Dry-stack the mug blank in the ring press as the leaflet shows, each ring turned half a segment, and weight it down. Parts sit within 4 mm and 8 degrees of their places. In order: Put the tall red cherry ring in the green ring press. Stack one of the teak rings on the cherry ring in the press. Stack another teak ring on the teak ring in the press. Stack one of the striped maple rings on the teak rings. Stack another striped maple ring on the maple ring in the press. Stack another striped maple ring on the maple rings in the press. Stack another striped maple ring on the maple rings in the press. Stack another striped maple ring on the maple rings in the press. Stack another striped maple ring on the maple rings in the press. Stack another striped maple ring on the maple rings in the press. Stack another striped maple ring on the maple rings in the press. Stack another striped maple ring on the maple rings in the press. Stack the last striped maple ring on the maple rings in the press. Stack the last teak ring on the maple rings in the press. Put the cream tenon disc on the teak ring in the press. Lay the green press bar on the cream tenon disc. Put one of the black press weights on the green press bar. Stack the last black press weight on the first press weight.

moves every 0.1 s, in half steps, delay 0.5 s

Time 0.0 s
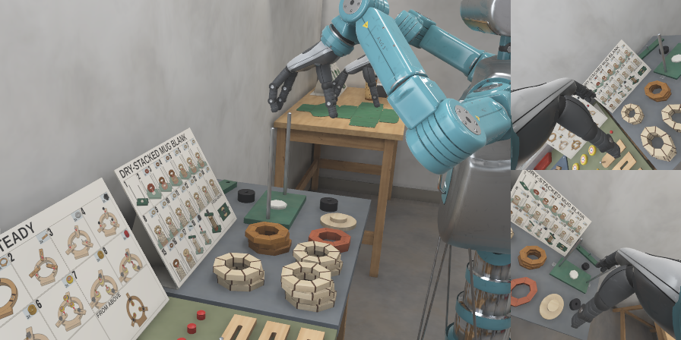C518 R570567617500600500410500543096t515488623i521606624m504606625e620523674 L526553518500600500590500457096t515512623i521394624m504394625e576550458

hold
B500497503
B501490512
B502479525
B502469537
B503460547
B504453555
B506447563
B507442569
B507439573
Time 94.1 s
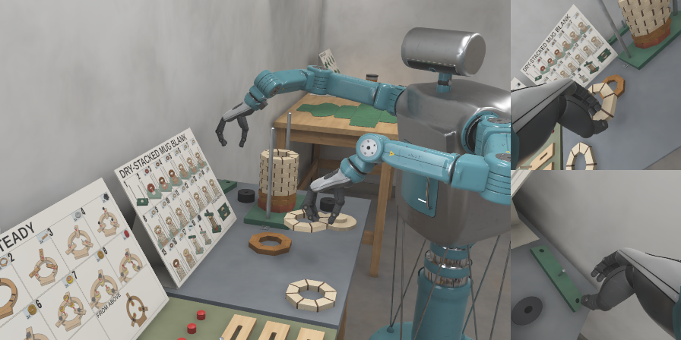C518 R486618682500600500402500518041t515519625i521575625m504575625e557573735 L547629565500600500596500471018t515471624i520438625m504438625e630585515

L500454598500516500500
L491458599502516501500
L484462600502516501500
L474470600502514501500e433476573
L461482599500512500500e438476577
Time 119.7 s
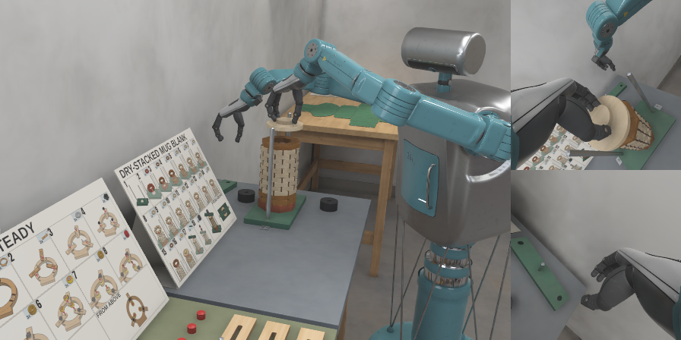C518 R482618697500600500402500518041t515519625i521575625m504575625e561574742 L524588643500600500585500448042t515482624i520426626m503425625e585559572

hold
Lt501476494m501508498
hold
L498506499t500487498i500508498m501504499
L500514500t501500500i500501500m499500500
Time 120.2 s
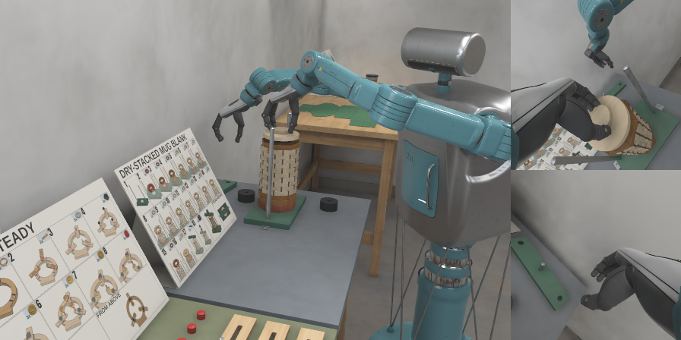C518 R482618697500600500402500518041t515519625i521575625m504575625e561574742 L522594644500600500586500448042t515482624i520426626m503425625e584562573

L500518500t500501500i500499500m500499500
L500514500t500501500i500498500m500499500
L500508500t500501500i500498500m500498500
Lt500502500i500497500m500497500
Lt500508500i500492500m500492500
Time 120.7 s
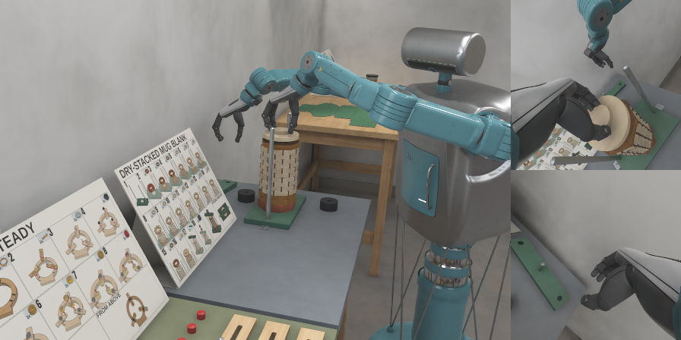C518 R482618697500600500402500518041t515519625i521575625m504575625e561574742 L522595644500600500586500448043t515483624i521425625m504425625e584562573

Lt500510500i500489500m500491500
Lt500509500i500490500m501492500
Li500493499m501495500
Lt500499500i500500499m501496500
L498498499i500503500
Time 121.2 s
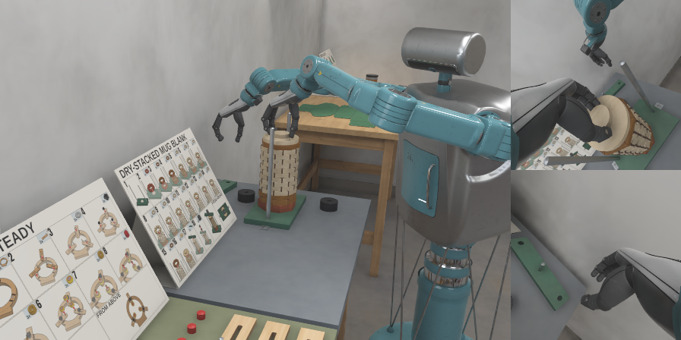C518 R482618697500600500402500518041t515519625i521575625m504575625e561574742 L522597644500600500586500448049t515486624i521422626m503421625e584564572

L500480500t500498500i500502500m500500501
L500456500t500493500i500505501m500504500
L500430500t500487499i500508500m500507499
L500418500t500501500i501500500m500501500
L502422501t500505500i500497500
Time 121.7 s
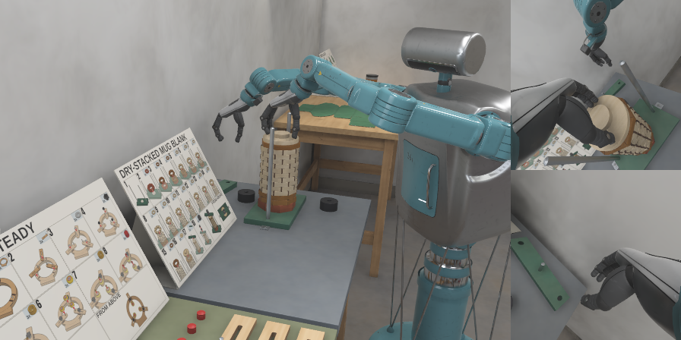C518 R482618697500600500402500518041t515519625i521575625m504575625e561574742 L522598644500600500586500448068t515495624i521412625m504412625e584564572

L502438501e515456520
L500460500e513464515
L498478499e509478508
hold
hold
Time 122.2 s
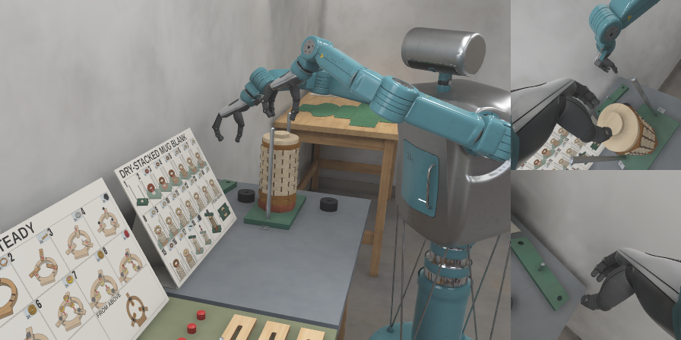C518 R482618697500600500402500518041t515519625i521575625m504575625e561574742 L522584644500600501586500448053t515486624i521418625m505416625e585558576

hold
L500500500 B499498503
B495489514
B490476529
B486463542
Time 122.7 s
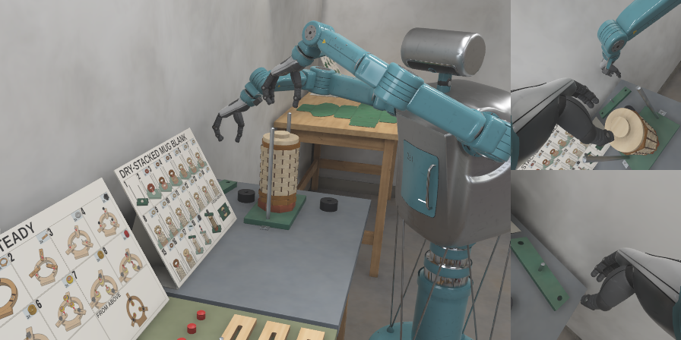C518 R482618697500600500402500518041t515519625i521575625m504575625e561574742 L522575644500600500586500448063t515492624i521414626m505414626e587551579

B484453553
B482447561
B480444565
B480444565
B482447561
B484454554
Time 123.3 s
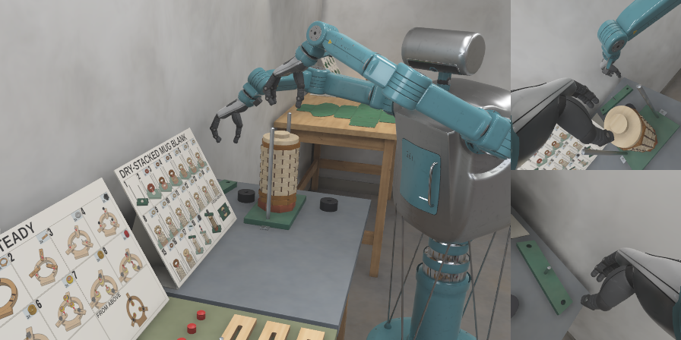C518 R480618693500600500401500512041t515519625i521575625m504575625e555574744 L524575642500600501589500454063t515492624i521414626m505414626e595551583

B487463544
B490474531
B495486516
hold
hold
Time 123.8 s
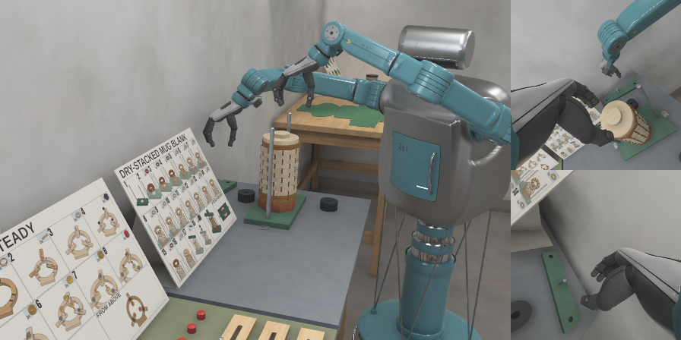C518 R476618680500600500401500488041t515519625i521575625m504575625e536574747 L531575642500600500597501476063t515492624i521414626m505414626e613551601

hold
hold
hold
hold
hold
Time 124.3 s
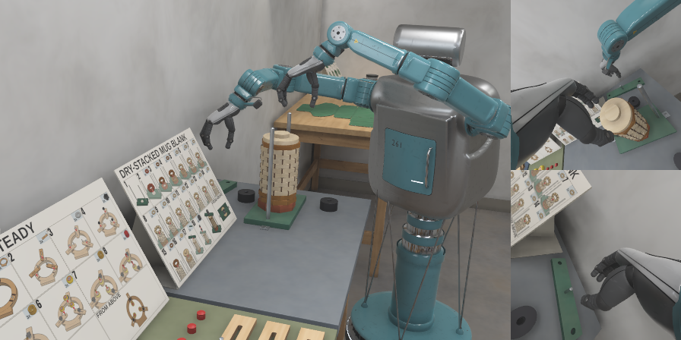C518 R475618673500600500403500476041t515519625i521575625m504575625e528574747 L534575642500600500599500488063t515492624i521414626m505414626e620551609

R493518497500508500500t500495500i500504500m500505500 L522502490500496500500
R485538494500518500500t500490500i500510500m500510500 L545506478500492500500
R485550489502526501500t500490500i500510500m500510500 L569510463500484500500
R485552489502532501500m500506500 L586512455501478498500
R484552491499536502500 L597512453501470498500e577486434
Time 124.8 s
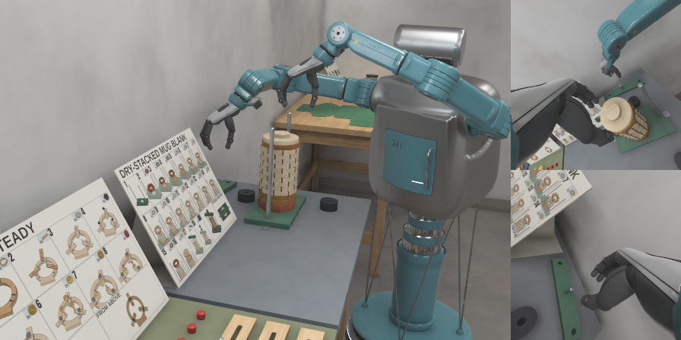C518 R475618673500600500403500476041t515519625i521575625m504575625e528574747 L534575641500600500599500488063t515492624i521414626m505414626e620551609

R484552491499538502500 L600514452501466498500e582484442
R485550489500538500500 L597514453499464497500e580486452
R486550487500538500500 L595514452499462497500e574492461
R489552484500538500500 L595512452501460498500e576492466
R492552483500536500500 L595514452501460498500e576494470
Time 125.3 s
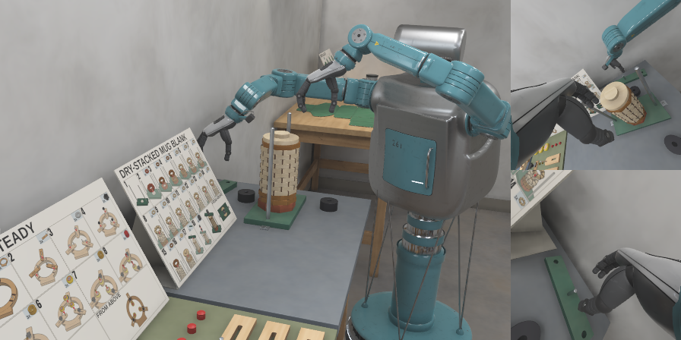C518 R472627671500600500400500493061t515509625i521585625m504585625e527577740 L547577635499600500600501499063t515492624i521414626m505414626e630550596

R495546482499528502500 L596512450501462498500e577498475
R500540485501520503500 L598514451499464497500e581504475
R500528489502512501500 L595514452499468497500e581508479
R500516496500506500500 L590512454501474498500
L575510463501482498500
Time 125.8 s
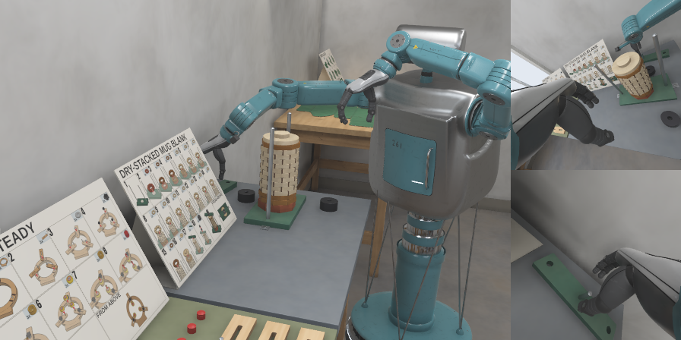C518 R468642668501600500405501531063t515508625i521586625m504586625e528584725 L575581621499600500594501535063t515492624i521414626m505414626e651547583

L556506472499488497500
L534504482
L517502490
hold
hold
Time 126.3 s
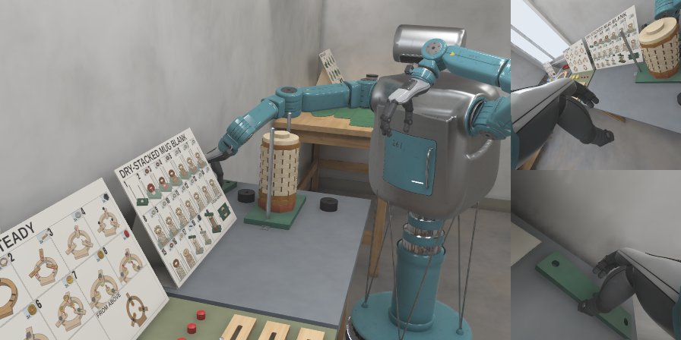C518 R468650665500600500410500544063t515508625i521586625m504586625e531589714 L600584609499600500580501560063t515492624i521414626m505414626e673549577

hold
R500518500500502500500t500504500i500495500m500495500 L500500500
R500534500
R501534498t500504500i500495500m500495500
R501522498t500504500i500495500m500495500
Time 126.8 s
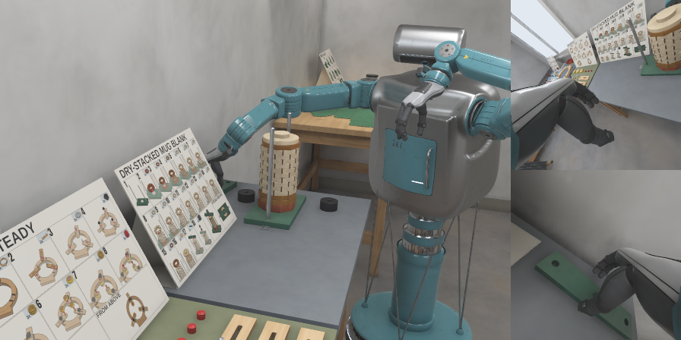C518 R467650665500600500410500544063t515508625i521586625m504586625e531589714 L606585605500600500578500563063t515492624i521414626m505414626e681552575

R500512500t500504500i500495500m500495500
R500504500t500504500i500495500m500495500
Rt500504500i500495500m500501500
Ri500497500m500499500
Rt501516498i499491499m500495499
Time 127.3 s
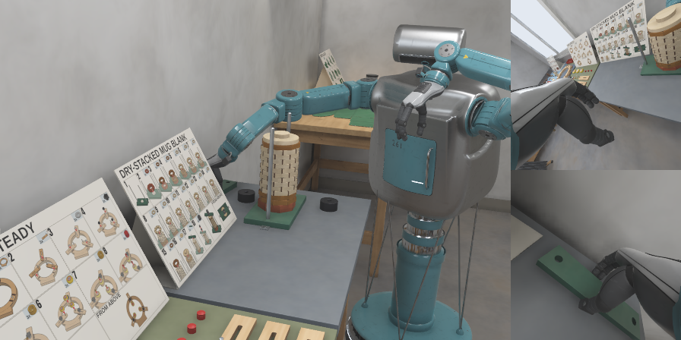C518 R467656665500600500411500545054t515512625i521581625m504580625e531592713 L606585605500600500578500563063t515492624i521414626m505414626e681552575

Rt502526494i499484496m500491498
Rt502528493i499482496m500490498
Rt503530492i499479495m500488497
hold
R499492502
R498476504
R498452504
R500426504500498500500
R511408500500496500500
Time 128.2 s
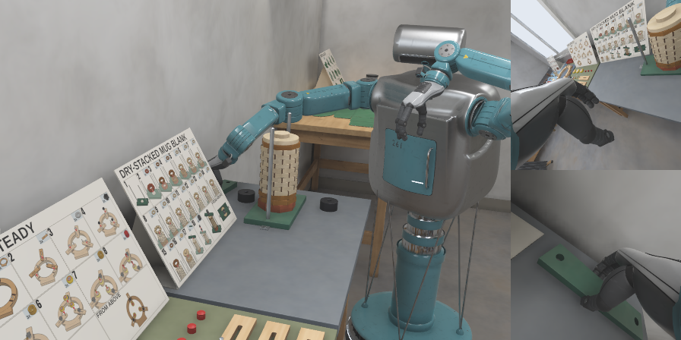C518 R468657665500600500411500545044t515517624i521576625m504576625e532593712 L606585605500600500578500563063t515492624i521414626m505414626e681552575

R528398491500496500500
R542396479500494500500
R549398473501494498500t501529492m501489497
R551400472501494498500
R552402471501494498500
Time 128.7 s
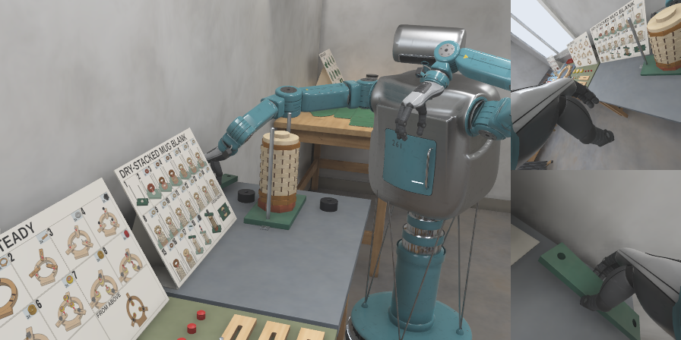C518 R467648666500600500410500544044t516517624i520576625m503576625e530588715 L606585605500600500578500563063t515492624i521414626m505414626e681552575

R555404470500492500500
R558406467502492501500
R564408465503494499500
R566412464501494498500e525448474
R572418462501494498500e534434473 Le500500500
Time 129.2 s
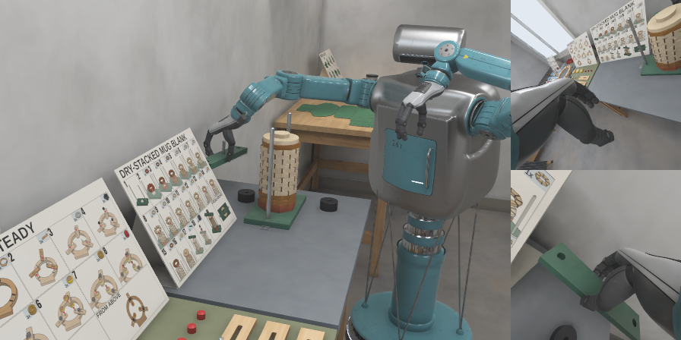C518 R478621661500600500408500540044t515517624i520575625m504576625e530574719 L606585605500600500578500563063t515492624i521414626m505414626e681552575

R577424459500494500500e543424471
R580432457500494500500e551424468
R583442456501494498500e557430466
R574458461e551448468
R562480468500498500500e535472474
